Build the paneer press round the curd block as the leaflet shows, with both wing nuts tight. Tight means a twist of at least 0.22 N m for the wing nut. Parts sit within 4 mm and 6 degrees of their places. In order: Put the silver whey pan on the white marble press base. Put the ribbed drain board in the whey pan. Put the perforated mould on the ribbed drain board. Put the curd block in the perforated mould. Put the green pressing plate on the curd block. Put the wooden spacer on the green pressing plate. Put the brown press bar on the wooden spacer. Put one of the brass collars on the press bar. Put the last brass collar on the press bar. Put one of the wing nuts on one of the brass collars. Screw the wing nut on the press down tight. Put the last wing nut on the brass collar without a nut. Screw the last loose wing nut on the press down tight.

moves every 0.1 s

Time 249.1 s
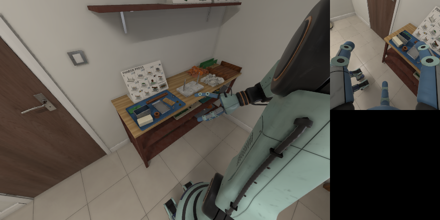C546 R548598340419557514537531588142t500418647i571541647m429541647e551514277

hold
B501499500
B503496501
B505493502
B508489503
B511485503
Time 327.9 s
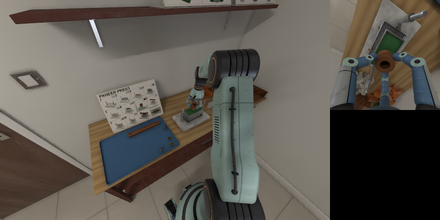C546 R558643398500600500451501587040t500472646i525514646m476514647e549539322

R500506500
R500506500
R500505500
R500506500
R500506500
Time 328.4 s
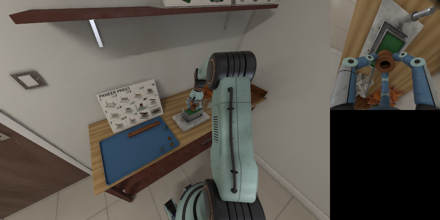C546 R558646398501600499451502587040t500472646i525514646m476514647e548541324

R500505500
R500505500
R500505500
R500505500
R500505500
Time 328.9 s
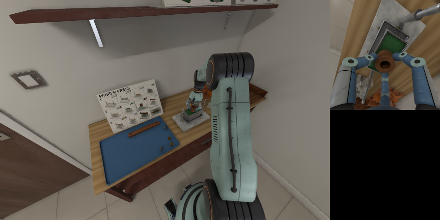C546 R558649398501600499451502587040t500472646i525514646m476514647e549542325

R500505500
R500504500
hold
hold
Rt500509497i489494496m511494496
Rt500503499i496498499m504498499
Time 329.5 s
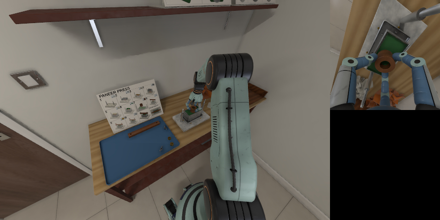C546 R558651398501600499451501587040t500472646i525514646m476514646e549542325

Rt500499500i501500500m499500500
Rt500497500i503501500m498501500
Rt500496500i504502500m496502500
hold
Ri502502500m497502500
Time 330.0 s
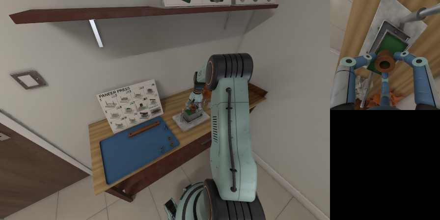C546 R558651398501600499451502587048t500468646i528515646m473516647e549543325

Rt500499500
Rt500499500m498501500
hold
Rt500499500
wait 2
R500489500t500498500i501501500
R498476501
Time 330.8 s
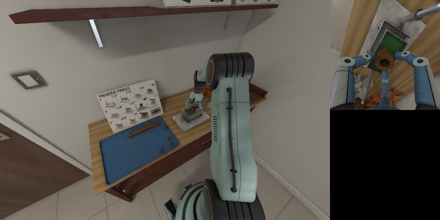C546 R558647398501600499451501587053t500465646i530517647m470517647e548542324

R492464505
R482461511
R467472519501500501500
R454489522504500502500
R447503511512500503500
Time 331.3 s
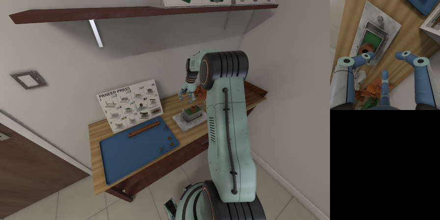C546 R541634406499600504451496587054t500464646i530517647m470517647e543540323

R444508496520501505500
R445510481523501507500
R448512473523500507500
R448513471518499507500
R448512472511499506500
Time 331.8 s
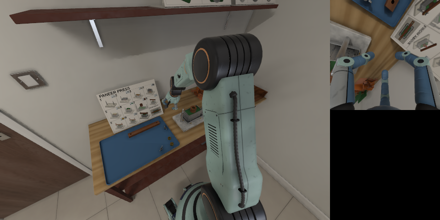C546 R511640397489591539454460579054t500464646i530517647m470517647e533528307

R449512473503500505500
R448513473497500504500
R448516474493499501500
R449519476489499498500
R450522477484500495500
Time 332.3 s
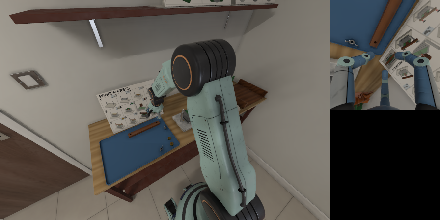C546 R482649382488595529454468583054t500464646i530517647m470517647e522530306

R451524478481500494500
R454525480481500493500
R459526482483499493500
R473525488488499496500
R488522495494500498500
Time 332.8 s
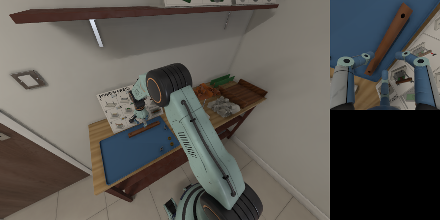C546 R463663372499600501452498588054t500464646i530517647m470517647e506547315

R497513499
hold
R500500500
hold
hold
R501509500
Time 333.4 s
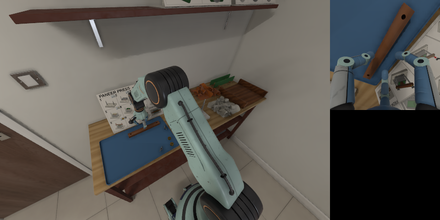C546 R462665372499600500452499588054t500464646i530517647m470517647e504549316

R501518500
R501522500
R501521500500499501500
R500517500
R500511500
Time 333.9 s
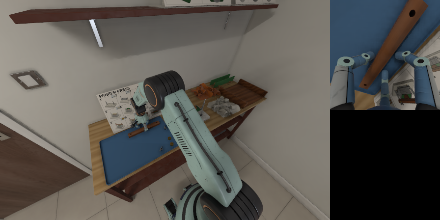C546 R462675372498600500451499587054t500464646i530517647m470517647e502555320

hold
hold
R500500500
hold
Rt500505500i495497500m506497500
Rt500511500i490494500m511494500
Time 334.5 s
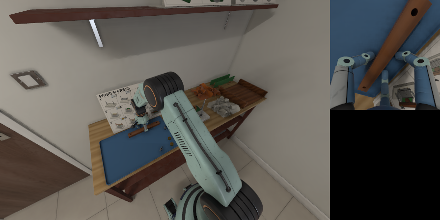C546 R462677372498600500451499587053t500465646i530517647m471517647e502555320

Rt500511500i490494500m511494500
Rt500499500i489494500m511494500
Rt500496500i489493500m499500500
Ri488492499m497500499
Rt500507499i500498499m503496498
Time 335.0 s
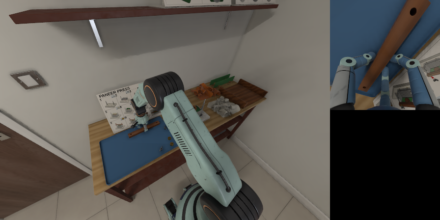C546 R462677372498600500451499587035t500467647i515510648m479513647e502555320

Rt500513497i499498497m510494496
Rt500517495i497496495m515491494
Rt500512496i495494496m510492496
Rt500510497i496493497m504491497
R500498500t500509497i498493497m501491498
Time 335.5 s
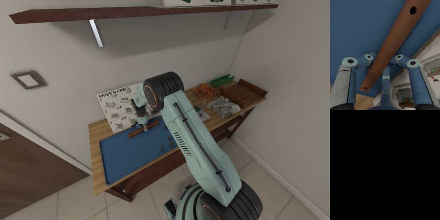C546 R462677372498600500451499587029t500470647i515511646m486512645e502555320

R501489500i499493498m500491498
R505480502
R518474509i501494499m500492499
R532471517t500510497
R543472523
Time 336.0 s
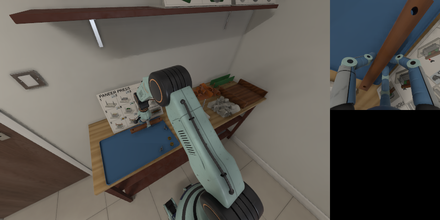C546 R470666376498600501451499587029t500469647i515510645m485510646e508549319

R548475526i501494499
R549476527
R550475528
R550476527
R550476527
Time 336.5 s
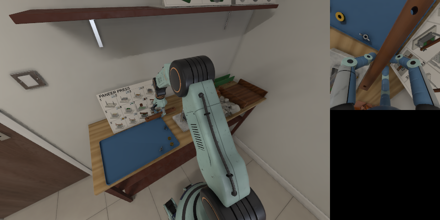C546 R497652391498600500451499587029t500469647i516510645m485510646e523543321

R550476527
R549476526
R550476526
R551477524
R554479517
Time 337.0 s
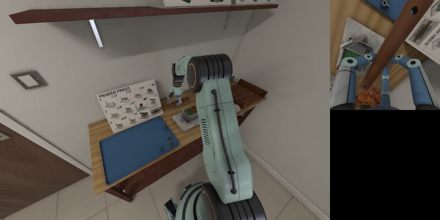C546 R525639405498600500451499587029t500469647i516510645m485510646e536543325

R557481508
R556486496501500499500
R549491487
R538495484
R525499486
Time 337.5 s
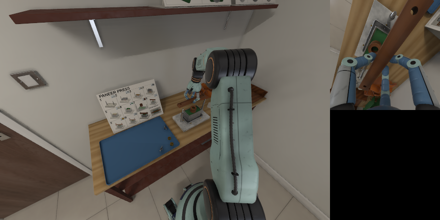C546 R553632403498600501451498587029t500469647i516510645m485510646e547538321

R513500492
hold
hold
hold
hold
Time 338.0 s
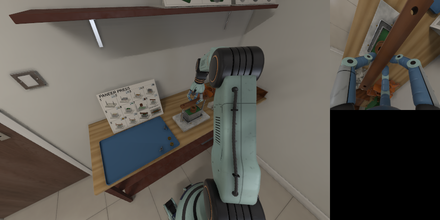C546 R556632401499600501451498587029t500469647i516510645m485510646e548537319

R500500499499500499500
R500501499499500498500
R499503500499501497500
R499503500498501496500
R499503500
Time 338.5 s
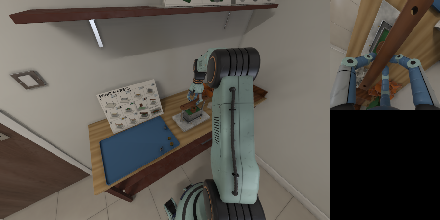C546 R556634400504600499452503587029t500469647i516510645m485510646e547538320

R500504500
R501505499
R501505500
R500505500
R500505500
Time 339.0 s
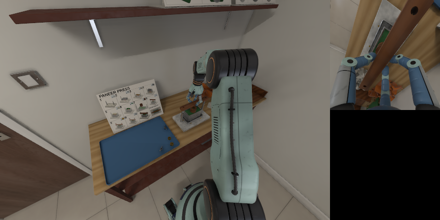C546 R556636400504600499452503587029t500469647i516510645m485510646e547539321

R500505500
R500505500
R500506500
R500506500
R500505500
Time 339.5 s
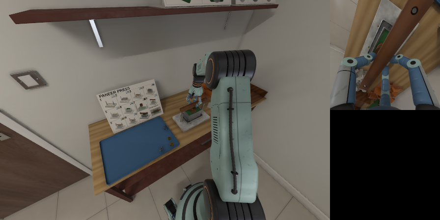C546 R556640400504600499452503587029t500469647i516510645m485510646e547540322

R500505500
R500505500
R500505500
R500505500
R500505500
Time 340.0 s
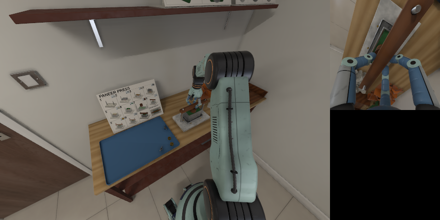C546 R556643400504600499452503587029t500469647i516510645m485510646e547541323

R500505500
R500505500
R500505500
R500505500
R500504500
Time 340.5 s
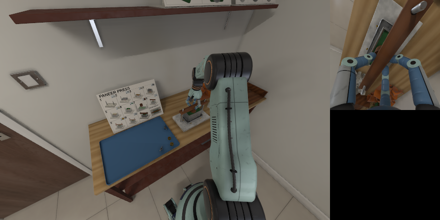C546 R556645400504600499452503587029t500469647i516510645m485510646e547542324

hold
R500500500
hold
R500500500
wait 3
Rt500509497i502497500m500496499
Rt500498502i513503505m489503504
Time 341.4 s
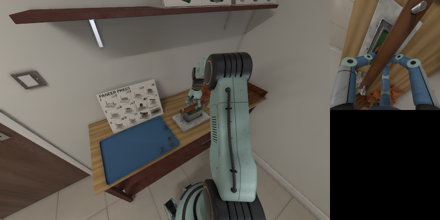C546 R556645400504600499452503587030t500469647i516510645m485510646e547542324

Rt500476504i526512506m473512506
Rt500461503i547526503m452525503
Rt500456498i543527498m454527497
Rt500470495i531520495m468520494
Ri515510495m484510495
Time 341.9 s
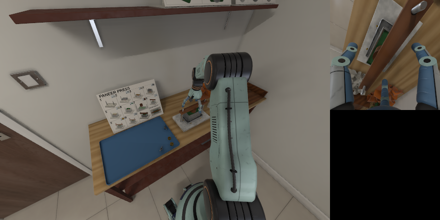C546 R556645400504600499452503587139t500421648i567539648m433538648e547542324

Rt500494498
Rt500499500
Rt500499500
Ri501500500
R500496500t500509500i492495500m509495500
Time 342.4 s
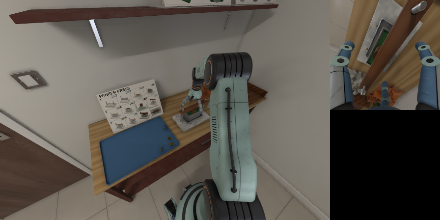C546 R556645400504600499452503587142t500418647i571541647m429541647e547542324

R500485500t500512500i490494500m511494500
R497473496502499500500t500511500i490494500
R490464488508497501500t500508499i491495499m509495499
R482468478515494502500t500506500i491495500m510495500
R473487467521490502500t500505500i491494500m510494500
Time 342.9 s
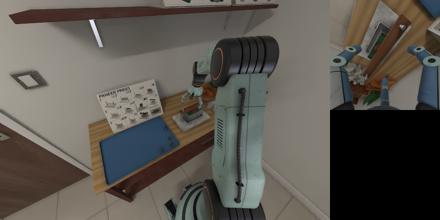C546 R550631394501599516446488583112t500434647i554532647m446532647e545530311

R466504460522488502500t500506500i490494500m510494500
R463511456518488502500t500507500i490494500m510494500
R462514455510487501500t500508500i490495500m510494500
R463515457501487499500t500508500i490494499m510494499
R462518458494487498500t500508500i490494495m510494495
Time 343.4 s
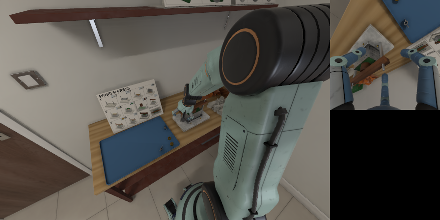C546 R530637371494593535428472563082t500445647i540523646m460523646e540518288

R462522460487488496500t500508500i490494491m510494491
R464528462482488495500t500509500i488493487m512494487
R468535467480489495500t500511495i490494490m510495490
R473541474482491496500t500512492i490495494m509495494
R481547483487494498500t500512488i492495498m508495498
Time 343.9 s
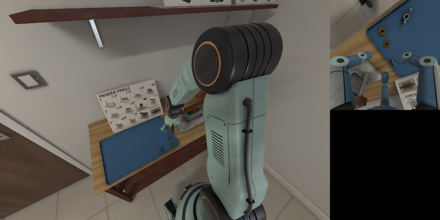C546 R512656352499600505415496553047t500461641i524514633m476514633e531523297

R489546490492497499500t500512490i495497500m505497500
R496537496t500510493i497498500m504498500
R499525499t500508497
R500511500t500506499
Rt500505500i499500500
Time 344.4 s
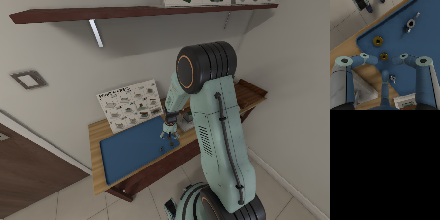C546 R510671350499600500414499551031t500475633i520511633m481512633e525532310

Rt500493502i498499499m502499499
Rt500502500i499500500m500499500
hold
Rm499500500
R500500500500499500500
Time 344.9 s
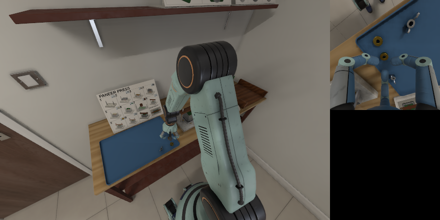C546 R510671350499600500414499551029t500477633i519511633m481511632e525532310

hold
hold
R501503500
R501505500
R501506500
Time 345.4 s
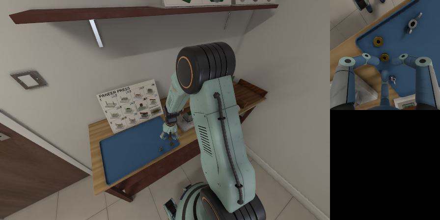C546 R511672350499600500414499551029t500477633i519511633m480511632e525533310

R501506501
R501508501
R501510500
R500514500
R500517500
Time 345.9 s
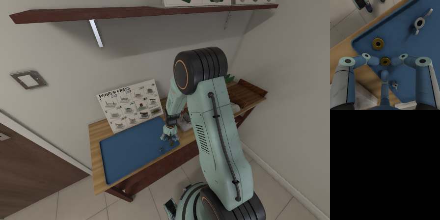C546 R511678351499600500414499551029t500477633i519511633m480511632e524536314

R500514500
R500509500
R500505500
hold
Ri501500501m500500501
hold
Rt500503501i497498501m504498501
Rt500504501
